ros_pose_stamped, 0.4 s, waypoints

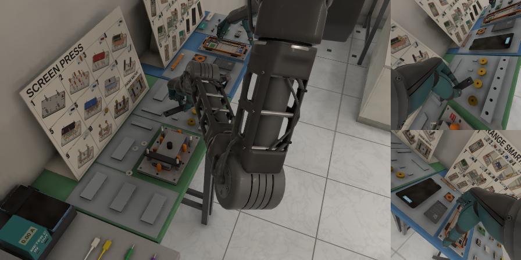R 158 -339 91, 0 0 -100, 100 0 0, 96, tips 15 -12 123, 21 106 124, 4 106 125, -13 107 122. L 272 11 61, 4 0 -100, -69 73 -3, 5, tips 15 -33 124, 16 -60 126, 7 -45 64, -10 -42 56. Base. Camera 83 781 801, 13 -67 -73, -98 -21 2
right_pose: {position: {x: 0.1582, y: -0.3391, z: 0.0908}, orientation: {x: -0.707, y: -0.707, z: 0.000, w: 0.002}}
right_gripper: {position: 0.0960}
right_thumb: {thumb_x: 0.0150, thumb_y: -0.0121, thumb_z: 0.1231}
right_index: {index_x: 0.0211, index_y: 0.1057, index_z: 0.1242}
right_middle: {middle_x: 0.0040, middle_y: 0.1064, middle_z: 0.1253}
right_ring: {ring_x: -0.0125, ring_y: 0.1067, ring_z: 0.1216}
left_pose: {position: {x: 0.2716, y: 0.0111, z: 0.0606}, orientation: {x: -0.370, y: 0.929, z: -0.010, w: 0.019}}
left_gripper: {position: 0.0046}
left_thumb: {thumb_x: 0.0152, thumb_y: -0.0327, thumb_z: 0.1239}
left_index: {index_x: 0.0157, index_y: -0.0600, index_z: 0.1256}
left_middle: {middle_x: 0.0066, middle_y: -0.0445, middle_z: 0.0638}
left_ring: {ring_x: -0.0100, ring_y: -0.0421, ring_z: 0.0564}
base: {forward: 0.0000, left: 0.0000, turn_left: 0.000}

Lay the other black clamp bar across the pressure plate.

right_pose: {position: {x: 0.1579, y: -0.3393, z: 0.0910}, orientation: {x: -0.707, y: -0.707, z: 0.000, w: 0.002}}
right_thumb: {thumb_x: 0.0149, thumb_y: -0.0120, thumb_z: 0.1231}
right_index: {index_x: 0.0211, index_y: 0.1056, index_z: 0.1243}
right_ring: {ring_x: -0.0126, ring_y: 0.1067, ring_z: 0.1216}
left_pose: {position: {x: 0.2629, y: 0.0749, z: 0.0826}, orientation: {x: -0.097, y: 0.995, z: -0.010, w: 0.025}}
left_gripper: {position: 0.0000}
left_thumb: {thumb_x: 0.0172, thumb_y: -0.0496, thumb_z: 0.1183}
left_index: {index_x: 0.0179, index_y: -0.0438, index_z: 0.1199}
left_middle: {middle_x: 0.0066, middle_y: -0.0455, middle_z: 0.0623}
left_ring: {ring_x: -0.0100, ring_y: -0.0425, ring_z: 0.0560}
base: {forward: 0.0000, left: -0.0002, turn_left: 0.000}
